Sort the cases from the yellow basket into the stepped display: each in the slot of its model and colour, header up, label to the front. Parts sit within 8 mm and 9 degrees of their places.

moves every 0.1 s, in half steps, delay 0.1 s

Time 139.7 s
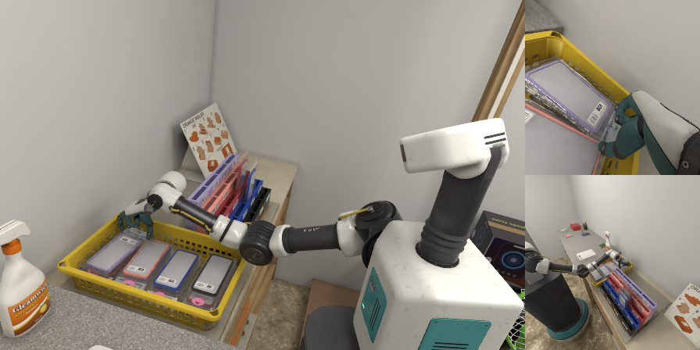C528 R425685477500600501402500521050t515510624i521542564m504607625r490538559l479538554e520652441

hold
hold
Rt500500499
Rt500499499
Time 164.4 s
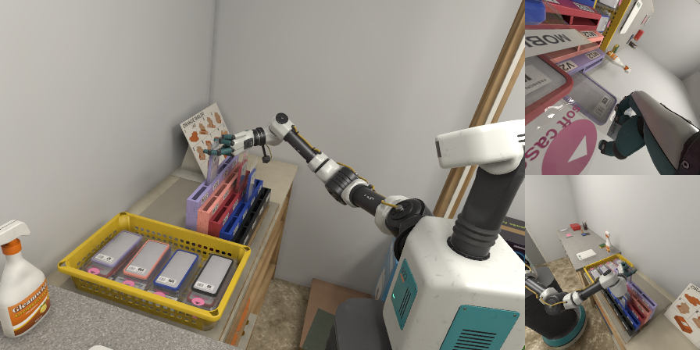C528 R475624532403510522480514403056t516508624i521542564m502616623r490538559l479538554e584628493

Rt499505501m501501501
Rm501499501
Rm501499501
Rt500502500
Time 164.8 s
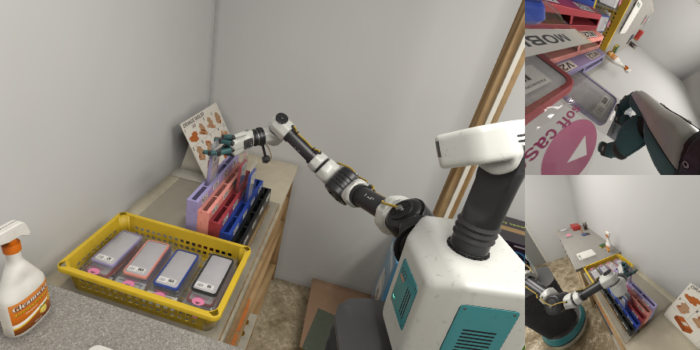C528 R475624532403510522480514403056t515509625i521542564m503619623r490538559l479538554e584628493

hold
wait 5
R501494499
hold
R500496497
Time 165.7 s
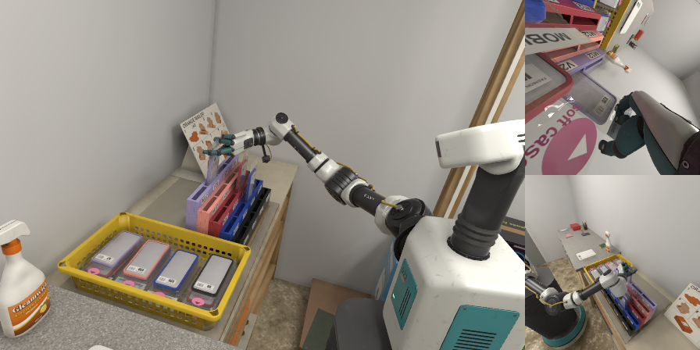C528 R475623532403510522480514403054t516511625i521542564m504619624r490538559l479538554e584628493

hold
hold
R509474495
R516452491
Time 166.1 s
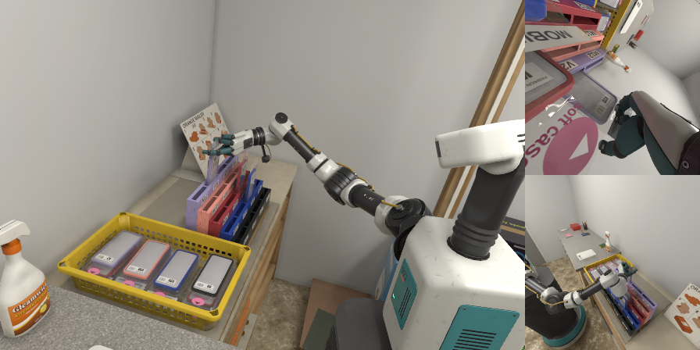C528 R475623532403510522480514403054t516511625i521542564m504619624r490538559l479538554e584628493

R529428487500500500500
R539420484497502497500
R535426479491506487500
R521446473483508475500
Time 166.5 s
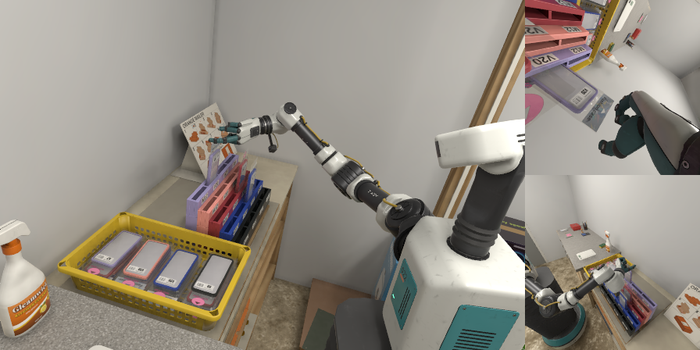C528 R480610530403512523479513403054t516511625i521542564m504619624r490538559l479538554e589623495

R507474469479512470500
R502494469479514470500
R505506469479516470500
R506510468479518470500
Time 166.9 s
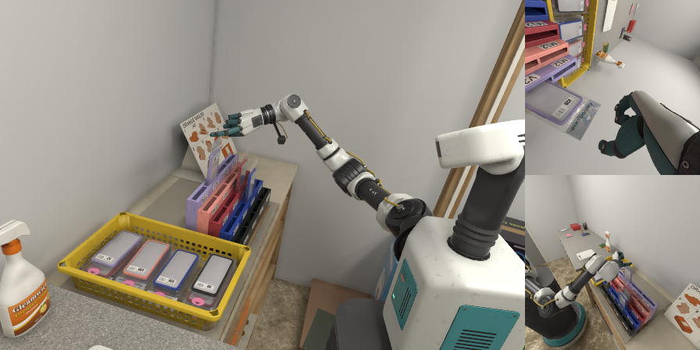C528 R482607525410535527472504404054t515511625i521542564m504619624r490538559l479538554e589621496

R508518466479520470500
R508524464477520472500
R508528464479520473500
R506532462477520475500
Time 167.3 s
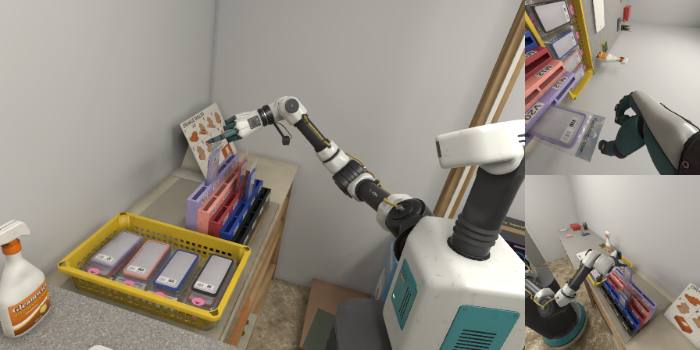C528 R484612519424556532460497409054t515511625i521542564m504619624r490538559l479538554e590622496

R506538462477522475500
R506540462477522475500
R506542462477522475500
R508544461479524476500
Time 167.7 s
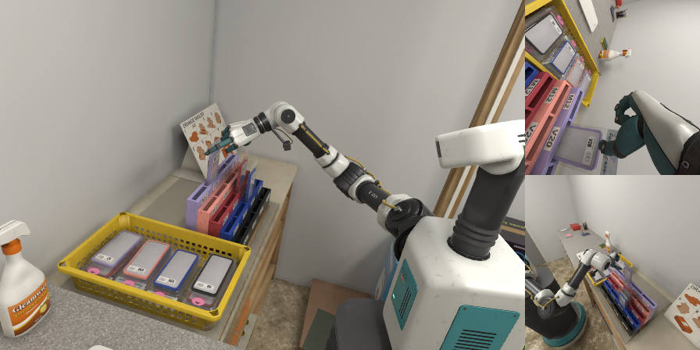C528 R485621512440573532445492417054t515511625i521542564m504619624r490538559l479538554e591624496

R509548459479524476500
R509548459479524476500
R509548459477524477500
R509548459477524477500
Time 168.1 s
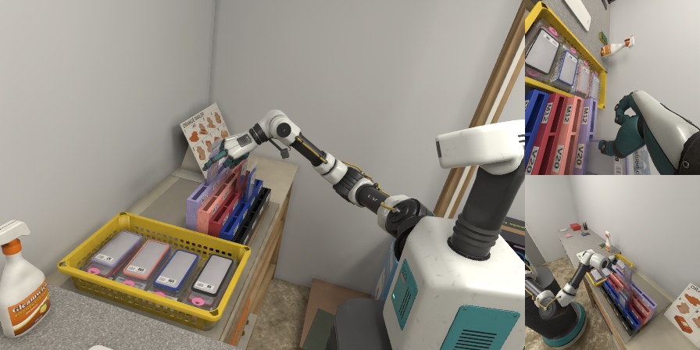C528 R487632504459587528431490429054t515511625i521542564m504619624r490538559l479538554e591628495

R511546464480524478500
R510542467483522481500
R509534471485518484500
R507524478489512488500
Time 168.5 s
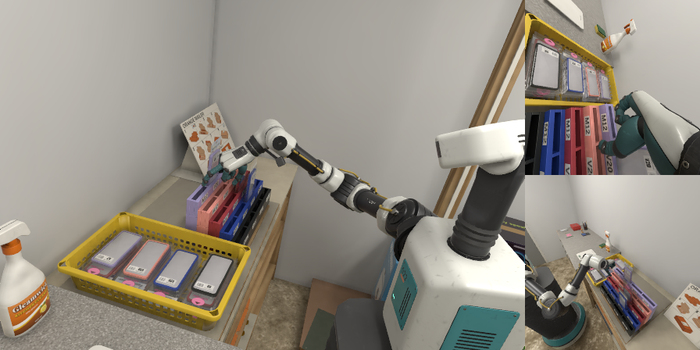C528 R490642497476595521419492442054t515511625i521542564m504619624r490538559l479538554e590633493

R504510486495506494500
R503500495499502499500
hold
R501496499
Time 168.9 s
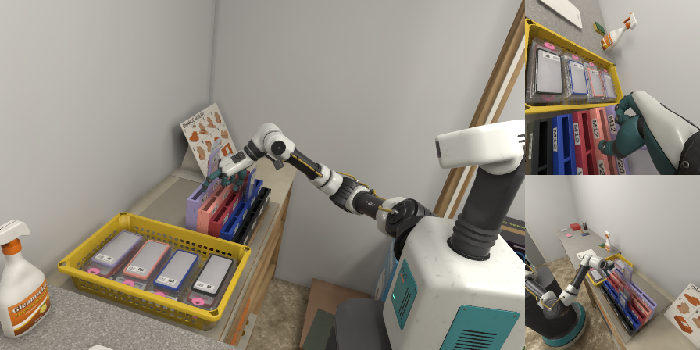C528 R491645495481596518416493446054t515511625i521542564m504619624r490538559l479538554e589635492

hold
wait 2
R499496499
hold
hold
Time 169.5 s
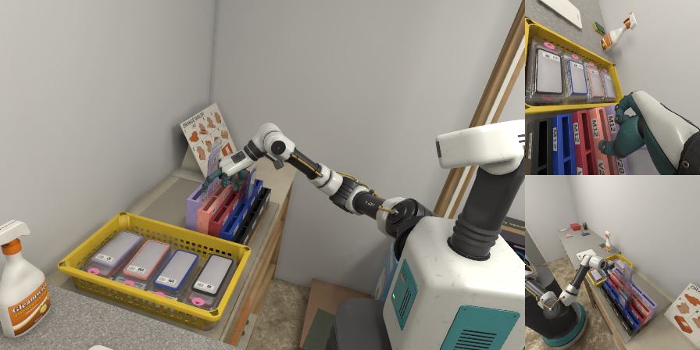C528 R491645495481596518416493446054t515511625i521542564m504619624r490538559l479538554e589635492

hold
B500501500
B499507497
B497519491
B495533484
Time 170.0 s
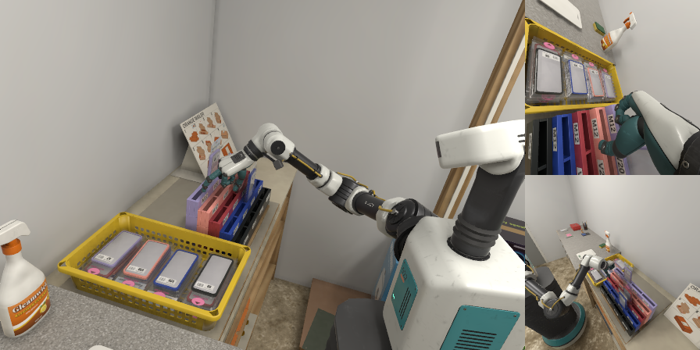C528 R491645495481596518416493446054t515511625i521542564m504619624r490538559l479538554e589636491

B494546478
B493555474
R500496494 B492560471
B492560471
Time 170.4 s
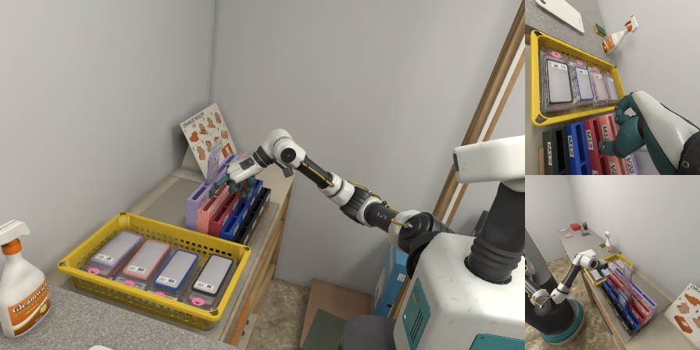C528 R499644483482596520413493451054t515511625i521542564m504619624r490538559l479538554e597636474

B492558473
B493552476
B494541480
B496528486
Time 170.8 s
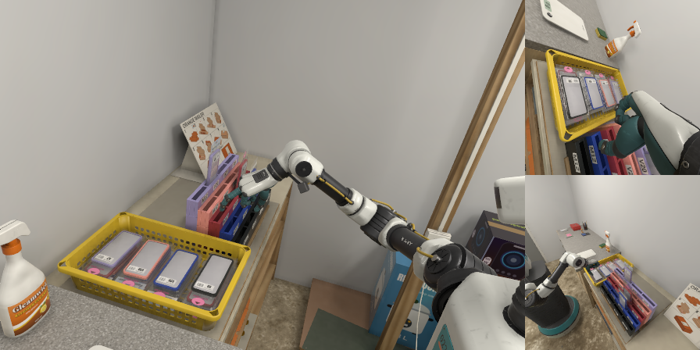C528 R509644467483596521409493458054t515511625i521542564m504619624r490538559l479538554e606636451

B498515492
hold
hold
hold
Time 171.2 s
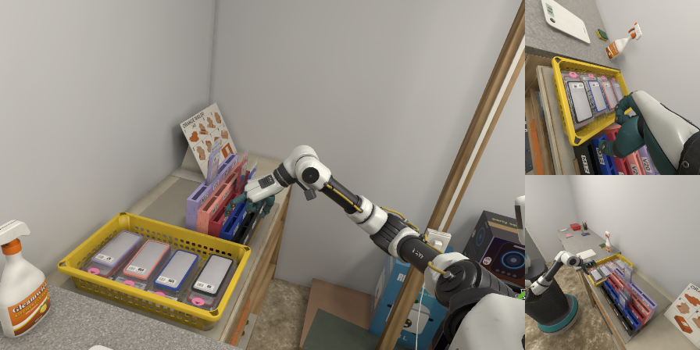C528 R512645462484596522408493461054t515511625i521542564m504619624r490538559l479538554e609636443

hold
hold
hold
hold
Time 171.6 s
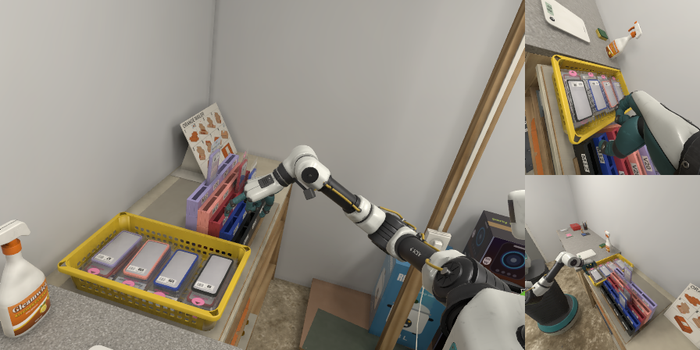C528 R512645462484596521408493461054t515511625i521542564m504619624r490538559l479538554e608636443

hold
R495502497497506500500
R488508495496512498500
R481514490493518498500
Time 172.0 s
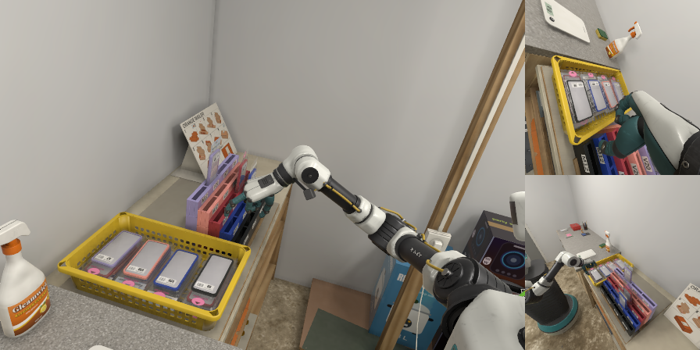C528 R512645462484596521408493462054t515511625i521542564m504619624r490538559l479538554e608636443

R476518492490524498500
R471522491489528497500
R468526491488532495500
R467526490488532495500
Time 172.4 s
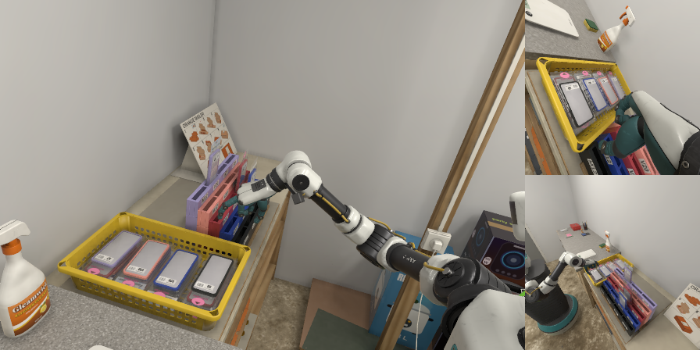C528 R507649461489598517403493477054t515511625i521542564m504619624r490538559l479538554e599645438

R467526490486532496500
R468526488488532495500
R469526490488534495500
R469524490489532497500
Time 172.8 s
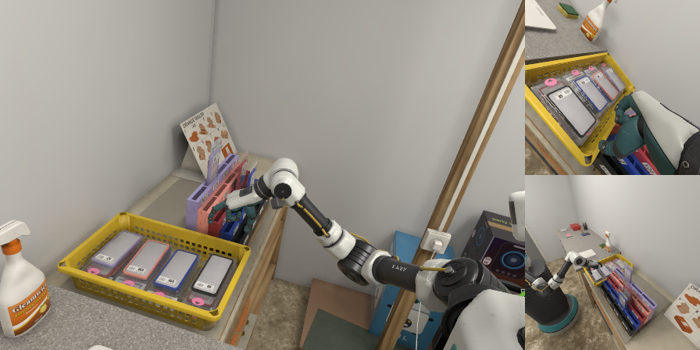C528 R500656459495600509400495500054t515511625i521542564m504619624r490538559l479538554e586654430

R471522488490528495500
R477516489493524495500
R483512493495520497500
R492506497
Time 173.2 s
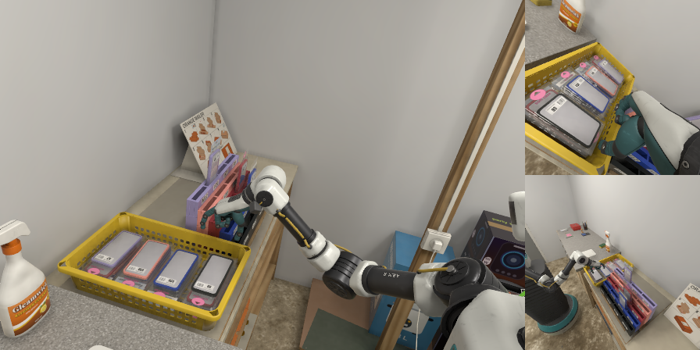C528 R494661457499600502402499521054t515511625i521542564m504619624r490538559l479538554e576658422

R497500497
R500496497500500500500
hold
hold
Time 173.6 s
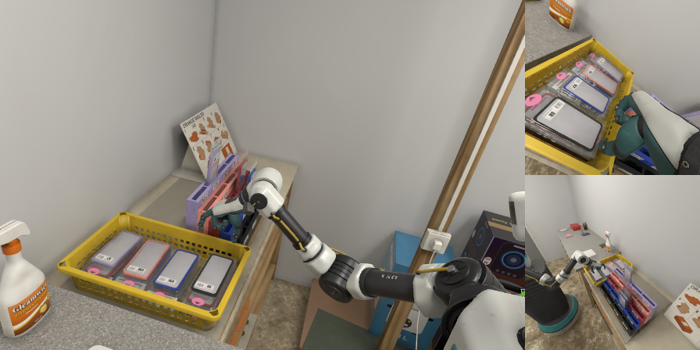C528 R493662457500600500403500526054t515511625i521542564m504619624r490538559l479538554e574658420

Rt501491501m500491503
hold
Rt500491500m500491502
Rt499491500m500494501
Rt499491499m500496500
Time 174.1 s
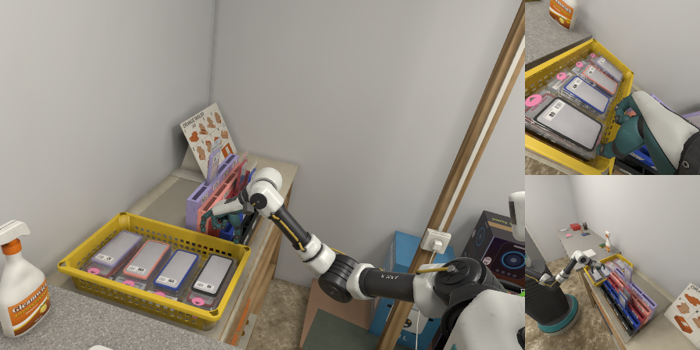C528 R493662457500600500403500526058t516502625i521542564m504610626r490538559l479538554e574658420

Rm500496500
hold
Rm500497500
Rm500497500
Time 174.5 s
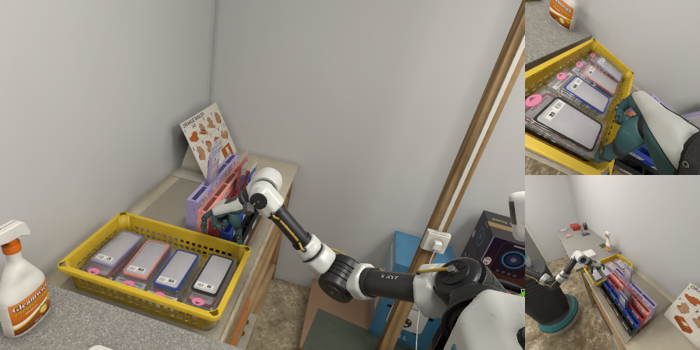C528 R493662457500600500403500526064t515494624i521542564m504604626r490538559l479538554e574658420

hold
Rm500498499
Rm500498499
Rm500498499
R499498487
R492500470503498500500
R485504447506496500500
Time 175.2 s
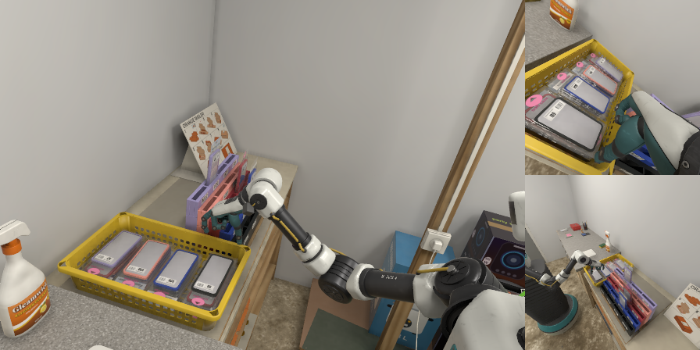C528 R493662456500600500403500526062t515494624i521542564m504600625r490538559l479538554e574658420

R479508428509496498500
R475516412510494496500
R471524402513492496500
R471534402516490497500
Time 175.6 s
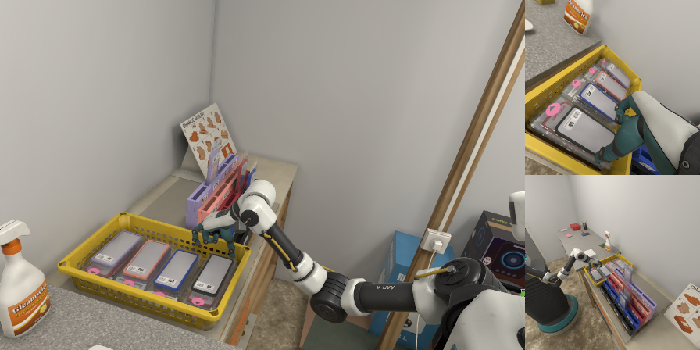C528 R488665442501600506402500522062t515494624i521542564m504600625r490538559l479538554e568664409

R477544414519488497500
R482550435516488497500
R491552465
R499546487503498500500
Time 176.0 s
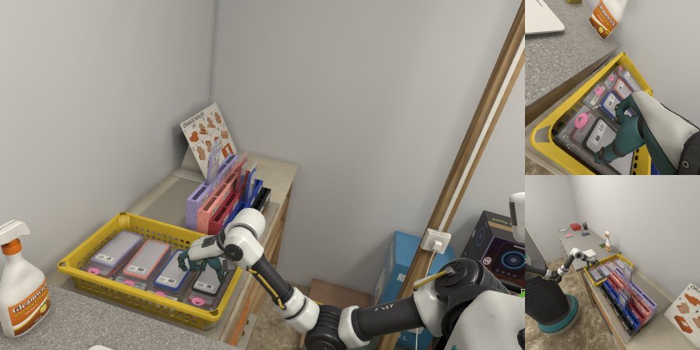C528 R483675426503599517401500515062t515493624i521542564m504600625r490538559l479538554e563672389

R506538495
R507526496
R507518496
R503510497
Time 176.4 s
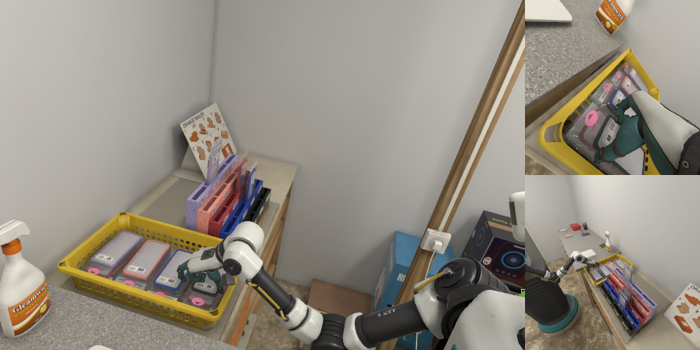C528 R484683426502598517401500514062t515493624i521542564m504600625r490538559l479538554e566676386

R494502500
hold
R496496498
R499494490
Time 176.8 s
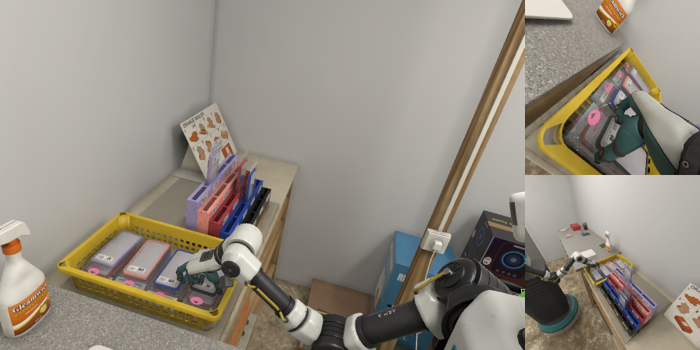C528 R483684426502598517401500514062t515493624i521542564m504600625r490538559l479538554e567676386

R497492476500502500500
R496492463500504500500
R494494457500506500500
R496496466
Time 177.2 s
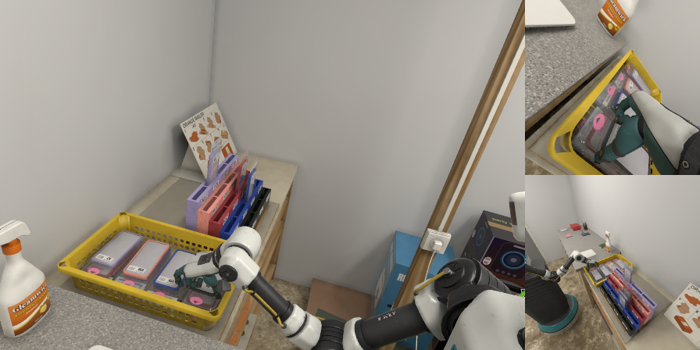C528 R482683421503598517401500516062t515493624i521542564m504600625r490538559l479538554e565676382

R500500482
R502506496
R501514499
R501514499
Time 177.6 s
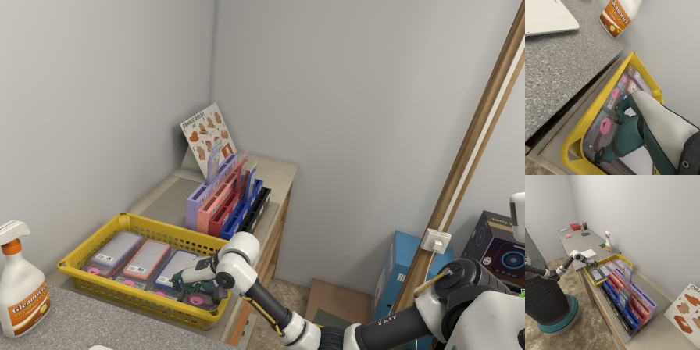C528 R482684418503598517402500517062t515493624i521542564m504600625r490538559l479538554e564677377

R500510497
R500504497
hold
Rt500501500
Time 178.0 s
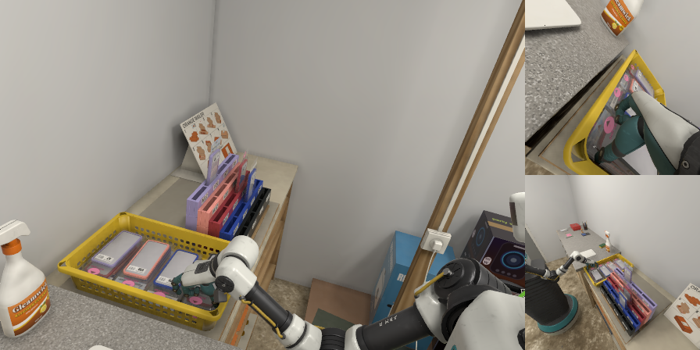C528 R482687418503598517402500517063t515493624i521542564m504600625r490538559l479538554e565677377

hold
Rt500502500
Rt501504500m500496500
Rt499511500
Rt497521501
